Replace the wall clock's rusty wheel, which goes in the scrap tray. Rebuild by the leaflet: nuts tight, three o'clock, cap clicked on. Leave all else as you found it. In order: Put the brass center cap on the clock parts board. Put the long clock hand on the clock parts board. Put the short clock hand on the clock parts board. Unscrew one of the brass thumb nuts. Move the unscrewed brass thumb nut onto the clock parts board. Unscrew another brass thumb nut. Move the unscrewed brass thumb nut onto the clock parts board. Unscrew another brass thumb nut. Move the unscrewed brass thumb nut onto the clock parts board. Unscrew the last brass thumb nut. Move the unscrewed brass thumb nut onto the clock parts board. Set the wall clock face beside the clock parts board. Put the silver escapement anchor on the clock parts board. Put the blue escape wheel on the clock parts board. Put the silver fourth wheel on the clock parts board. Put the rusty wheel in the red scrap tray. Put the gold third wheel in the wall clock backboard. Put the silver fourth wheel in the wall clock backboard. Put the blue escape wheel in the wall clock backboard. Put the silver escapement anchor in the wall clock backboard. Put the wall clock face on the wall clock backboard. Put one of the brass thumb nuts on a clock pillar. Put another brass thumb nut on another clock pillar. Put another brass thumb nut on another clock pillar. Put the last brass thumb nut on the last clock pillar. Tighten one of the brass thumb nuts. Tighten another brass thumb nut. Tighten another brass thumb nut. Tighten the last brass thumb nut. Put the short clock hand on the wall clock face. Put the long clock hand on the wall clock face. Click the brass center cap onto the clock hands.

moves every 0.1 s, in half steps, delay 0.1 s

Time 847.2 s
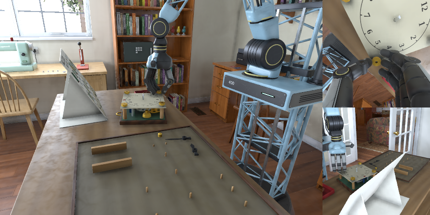C522 R499574488500600500410500544021t500478676i530517676m500522678r470518677e567416481

R494502500500600500500
R494502500502602500500
R494504500502602500500
R494504502502600500500
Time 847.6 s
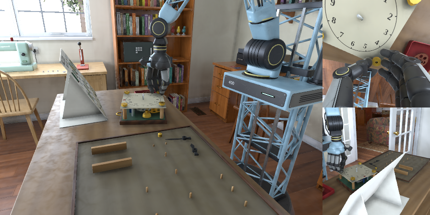C522 R499574488500600500468500595020t500478676i530517676m500522678r470517677e567417474

R496502502500600500500
R496502502500602500500
R496504502500602500500m500493498
R496504502502602500500
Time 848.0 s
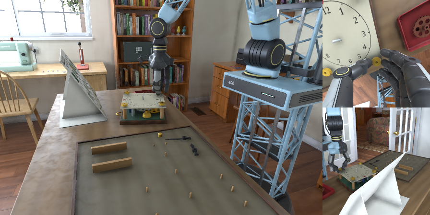C522 R499574488500600499529501596020t500478676i530517676m500522678r470517677e567418469

R496502502502602500500t500506498m500494498
R496502502500592500500t500502499m500498499
R496504502500574500500t500499500m500501500
R498504502500544500500i500501500r500501500
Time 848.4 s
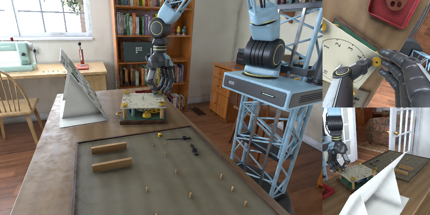C522 R498574488500600499584501555021t500478676i530517676m500523678r470517677e566419461

Rt500499500i500502500r500502500
Rt500499500m500501500
Rt500497500i500503500m500502500r500503500
Rt500493500i500507501m500506500r500508501
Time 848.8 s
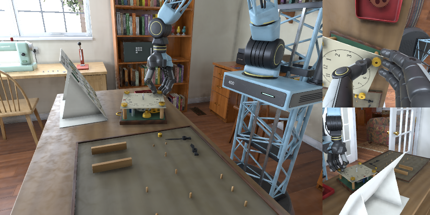C522 R498574488499600499593501537024t500476676i530519677m500524678r470518677e566420459

Rt500492500i500508501r500509501
Rt500494500i500507501r500508501
Rt500497500m500501500
R496502500500494500500i500503501
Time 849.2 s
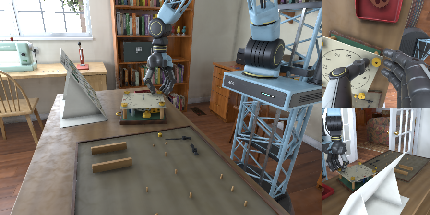C522 R499574488500600499593501538036t500469676i530526677m500529678r470526678e566420459

R498498500500476500500
R498496500502452500500
R498496500502424500500
R496498500500406500500
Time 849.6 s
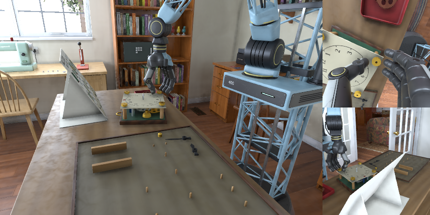C522 R499573488499600500585501552037t500469676i530529678m500529678r470528678e567419461

R496500500500398498500
R498502500500400498500
R498504498500400500500
R498502500498400500500
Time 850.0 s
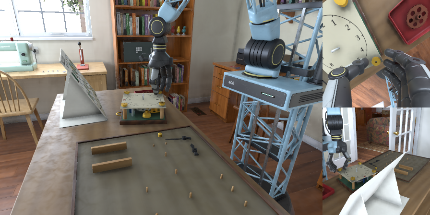C522 R498572488500600500533500594037t500469676i530529678m500529678r470528678e567417468

R498502502500400500500
R498502500500402500500
R498504498500402500500
R498502500500402500500
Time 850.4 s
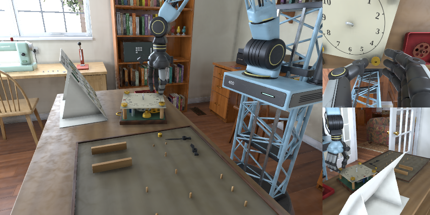C522 R498572488500600500465500594037t500469676i530529678m500529678r470528678e568416475

R498502500500400500500
R498502500500400498500
R498502500500402498500
R496504500500402500500
